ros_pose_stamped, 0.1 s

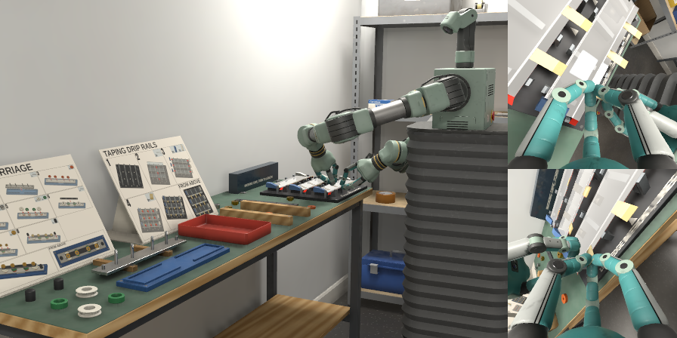R 431 76 42, 81 -4 -59, -59 3 -81, 0, tips 0 -9 147, 6 3 146, -6 4 146. L 478 84 52, -17 -57 -80, -36 -72 59, 0, tips 0 9 146, 11 3 147, 0 -4 144. Base. Camera -338 2470 505, 43 -89 -16, -90 -43 0
right_pose: {position: {x: 0.4311, y: 0.0764, z: 0.0418}, orientation: {x: -0.612, y: 0.647, z: -0.329, w: 0.313}}
right_gripper: {position: 0.0000}
right_thumb: {thumb_x: 0.0000, thumb_y: -0.0091, thumb_z: 0.1468}
right_index: {index_x: 0.0059, index_y: 0.0035, index_z: 0.1463}
right_middle: {middle_x: -0.0064, middle_y: 0.0037, middle_z: 0.1461}
left_pose: {position: {x: 0.4776, y: 0.0839, z: 0.0517}, orientation: {x: 0.928, y: -0.200, z: -0.022, w: 0.314}}
left_gripper: {position: 0.0004}
left_thumb: {thumb_x: 0.0000, thumb_y: 0.0092, thumb_z: 0.1465}
left_index: {index_x: 0.0112, index_y: 0.0027, index_z: 0.1470}
left_middle: {middle_x: -0.0002, middle_y: -0.0039, middle_z: 0.1444}
base: {forward: 0.0000, left: 0.0000, turn_left: 0.000}

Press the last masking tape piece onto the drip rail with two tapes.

right_pose: {position: {x: 0.4303, y: 0.0766, z: 0.0399}, orientation: {x: -0.612, y: 0.647, z: -0.330, w: 0.312}}
right_thumb: {thumb_x: 0.0000, thumb_y: -0.0031, thumb_z: 0.1440}
right_index: {index_x: -0.0003, index_y: -0.0002, index_z: 0.1426}
right_middle: {middle_x: -0.0004, middle_y: 0.0002, middle_z: 0.1425}
left_pose: {position: {x: 0.4742, y: 0.0737, z: 0.0423}, orientation: {x: 0.928, y: -0.199, z: -0.021, w: 0.314}}
left_gripper: {position: 0.0000}
left_thumb: {thumb_x: 0.0000, thumb_y: 0.0066, thumb_z: 0.1447}
left_index: {index_x: 0.0060, index_y: 0.0033, index_z: 0.1448}
left_middle: {middle_x: -0.0003, middle_y: -0.0013, middle_z: 0.1443}
base: {forward: 0.0000, left: -0.0001, turn_left: 0.000}
